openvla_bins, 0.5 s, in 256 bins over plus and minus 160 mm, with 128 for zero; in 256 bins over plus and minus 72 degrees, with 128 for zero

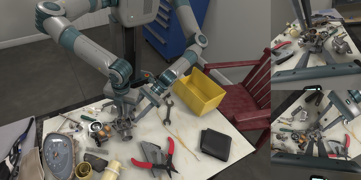R -53 111 819, 0 67 74, 95 23 -22, 16. L -17 132 920, -68 73 4, -60 -59 54, 54. Camera 815, 1 -68 -74

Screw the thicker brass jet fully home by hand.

128 132 132 128 128 128 32 128 128 128 128 128 128 96
